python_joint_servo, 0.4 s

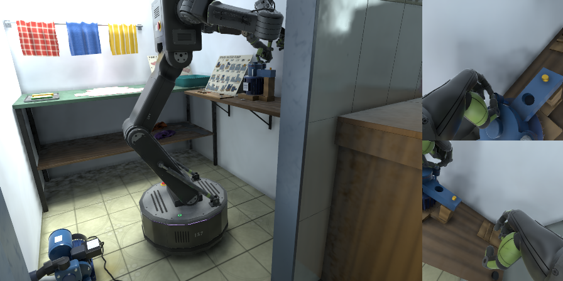R joints 63 50 -53 123 52 -90 52, 474 -185 1036, 0 0 -100, 99 13 0, 23, tips 17 21 106, 17 73 107, 6 44 74, -10 40 66, -21 39 60. L joints 90 30 -99 92 56 -62 65, 582 84 969, 0 1 -100, -99 15 0, 1, tips 18 -35 106, 18 -59 107, 7 -45 63, -10 -42 56, -22 -41 51. Torso joints 455. Base. Camera -329 -1296 1027, 35 88 -32, 93 -38 -3
right.servo_j([1.097, 0.878, -0.928, 2.144, 0.911, -1.567, 0.905])
right.gripper.move(0.023)
right.move_thumb(0.017, 0.021, 0.106)
right.move_index(0.017, 0.073, 0.107)
right.move_middle(0.006, 0.044, 0.074)
right.move_ring(-0.010, 0.040, 0.066)
right.move_little(-0.021, 0.039, 0.060)
left.servo_j([1.578, 0.524, -1.733, 1.610, 0.982, -1.073, 1.128])
left.gripper.move(0.001)
left.move_thumb(0.018, -0.035, 0.106)
left.move_index(0.018, -0.059, 0.107)
left.move_middle(0.007, -0.045, 0.063)
left.move_ring(-0.010, -0.042, 0.056)
left.move_little(-0.022, -0.041, 0.051)
torso.move(0.455)
base.move(0.000, 0.000, 0.000)

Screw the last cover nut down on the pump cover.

right.servo_j([1.096, 0.879, -0.928, 2.145, 0.911, -1.567, 0.905])
right.gripper.move(0.024)
right.move_thumb(0.017, 0.020, 0.106)
right.move_index(0.017, 0.074, 0.108)
left.servo_j([1.572, 0.478, -1.724, 1.605, 0.931, -1.215, 1.334])
left.move_thumb(0.018, -0.034, 0.106)
left.move_index(0.018, -0.060, 0.107)
left.move_ring(-0.010, -0.041, 0.056)
left.move_little(-0.021, -0.041, 0.052)
